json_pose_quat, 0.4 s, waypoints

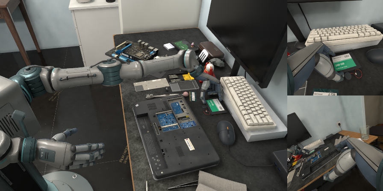R 411 89 175, 14 87 -48, 99 -13 6, 93, tips 15 -10 122, 21 103 119, 4 105 123, -13 105 119, -28 101 98. L 683 599 15, 34 -46 -82, -76 -64 5, 39, tips 15 -8 122, 15 -87 122, 6 -37 86, -9 -31 78, -18 -32 70. Camera 736 -169 691, -34 65 -67, 89 46 -1
{"right": {"position": [0.411, 0.089, 0.175], "rotation": [0.319, -0.637, -0.577, -0.400], "gripper": 0.093, "thumb": [0.015, -0.010, 0.122], "index": [0.021, 0.103, 0.119], "middle": [0.004, 0.105, 0.123], "ring": [-0.013, 0.105, 0.119], "little": [-0.028, 0.101, 0.098]}, "left": {"position": [0.683, 0.599, 0.015], "rotation": [0.147, 0.868, -0.396, 0.261], "gripper": 0.039, "thumb": [0.015, -0.008, 0.122], "index": [0.015, -0.087, 0.122], "middle": [0.006, -0.037, 0.086], "ring": [-0.009, -0.031, 0.078], "little": [-0.018, -0.032, 0.070]}}

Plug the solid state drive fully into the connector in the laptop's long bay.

{"left": {"position": [0.683, 0.599, 0.014], "gripper": 0.022, "thumb": [0.016, -0.017, 0.122], "index": [0.016, -0.075, 0.123], "middle": [0.006, -0.035, 0.082], "ring": [-0.009, -0.030, 0.074], "little": [-0.016, -0.031, 0.066]}}
